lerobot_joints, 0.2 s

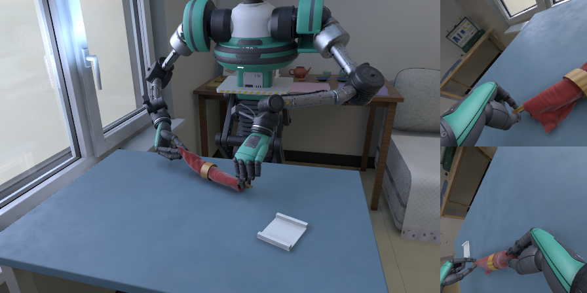R joints -14 46 -11 119 57 -34 97, 424 -147 64, 28 93 -22, 63 -35 -69, 0, tips 16 36 126, 24 50 126, 7 50 127, -10 43 56, -22 42 51. L joints 49 38 -63 100 31 -61 39, 528 86 41, 0 1 -100, -94 33 0, 1, tips 15 -35 125, 16 -57 127, 6 -45 65, -10 -43 58, -22 -41 52. Torso joints 264. Base. Camera 1291 264 478, -88 -29 -39, -30 95 -3
{"right_j1.pos": -13.8, "right_j2.pos": 46.3, "right_j3.pos": -10.8, "right_j4.pos": 119.4, "right_j5.pos": 57.1, "right_j6.pos": -34.2, "right_j7.pos": 96.8, "right_grip.pos": 0, "right_thumb_x.pos": 15.8, "right_thumb_y.pos": 36.3, "right_thumb_z.pos": 125.6, "right_index_x.pos": 23.9, "right_index_y.pos": 49.5, "right_index_z.pos": 125.5, "right_middle_x.pos": 6.9, "right_middle_y.pos": 49.6, "right_middle_z.pos": 126.8, "right_ring_x.pos": -9.9, "right_ring_y.pos": 43.3, "right_ring_z.pos": 55.8, "right_little_x.pos": -21.8, "right_little_y.pos": 41.9, "right_little_z.pos": 50.6, "left_j1.pos": 48.7, "left_j2.pos": 38.1, "left_j3.pos": -63.0, "left_j4.pos": 100.0, "left_j5.pos": 31.5, "left_j6.pos": -60.6, "left_j7.pos": 39.4, "left_grip.pos": 1, "left_thumb_x.pos": 15.2, "left_thumb_y.pos": -35.2, "left_thumb_z.pos": 125.0, "left_index_x.pos": 16.5, "left_index_y.pos": -57.1, "left_index_z.pos": 126.7, "left_middle_x.pos": 6.3, "left_middle_y.pos": -44.7, "left_middle_z.pos": 64.8, "left_ring_x.pos": -10.2, "left_ring_y.pos": -42.6, "left_ring_z.pos": 57.5, "left_little_x.pos": -21.7, "left_little_y.pos": -41.3, "left_little_z.pos": 52.3, "t1.pos": 263.9, "forward.pos": 0.0, "left.pos": 0.0, "turn_left.pos": 0.0}

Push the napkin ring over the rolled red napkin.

{"right_j1.pos": -13.8, "right_j2.pos": 46.3, "right_j3.pos": -10.8, "right_j4.pos": 119.4, "right_j5.pos": 57.1, "right_j6.pos": -34.2, "right_j7.pos": 96.8, "right_grip.pos": 0, "right_thumb_x.pos": 16.4, "right_thumb_y.pos": 51.4, "right_thumb_z.pos": 120.2, "right_index_x.pos": 21.7, "right_index_y.pos": 42.7, "right_index_z.pos": 122.9, "right_middle_x.pos": 5.5, "right_middle_y.pos": 41.1, "right_middle_z.pos": 121.9, "right_ring_x.pos": -10.0, "right_ring_y.pos": 43.5, "right_ring_z.pos": 55.6, "right_little_x.pos": -21.4, "right_little_y.pos": 41.9, "right_little_z.pos": 50.6, "left_j1.pos": 47.4, "left_j2.pos": 39.4, "left_j3.pos": -62.2, "left_j4.pos": 103.6, "left_j5.pos": 28.9, "left_j6.pos": -63.6, "left_j7.pos": 44.0, "left_grip.pos": 0, "left_thumb_x.pos": 16.9, "left_thumb_y.pos": -45.8, "left_thumb_z.pos": 121.9, "left_index_x.pos": 17.9, "left_index_y.pos": -46.4, "left_index_z.pos": 123.4, "left_middle_x.pos": 6.3, "left_middle_y.pos": -44.2, "left_middle_z.pos": 64.7, "left_ring_x.pos": -10.2, "left_ring_y.pos": -41.9, "left_ring_z.pos": 57.2, "left_little_x.pos": -21.4, "left_little_y.pos": -41.3, "left_little_z.pos": 52.2, "t1.pos": 263.9, "forward.pos": 0.2, "left.pos": -0.1, "turn_left.pos": 0.0}
